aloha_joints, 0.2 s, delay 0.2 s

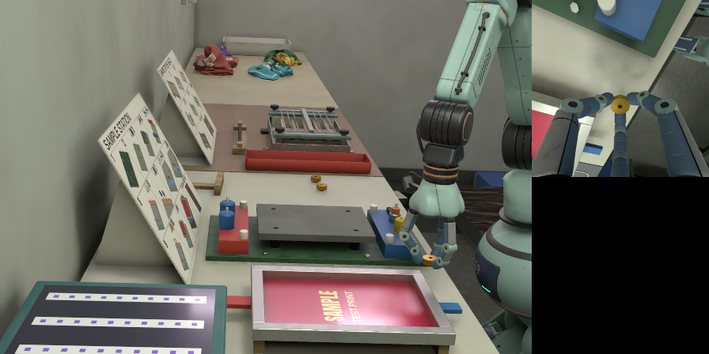R joints -47 13 119 -11 42 -117, 260 293 54, -1 0 -100, -99 15 1, 22, tips 0 -19 146, 16 9 146, -16 9 146. Torso joints 208. Base. Camera 628 1444 561, -5 -95 -30, -100 4 5
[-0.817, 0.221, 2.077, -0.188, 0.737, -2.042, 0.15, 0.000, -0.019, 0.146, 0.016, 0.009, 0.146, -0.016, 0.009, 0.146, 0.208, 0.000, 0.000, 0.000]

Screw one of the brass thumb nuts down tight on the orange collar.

[-0.646, 0.030, 2.195, -0.151, 0.788, -2.342, 0.05, 0.000, -0.007, 0.141, 0.001, 0.001, 0.138, -0.002, 0.000, 0.138, 0.208, 0.000, 0.000, 0.000]
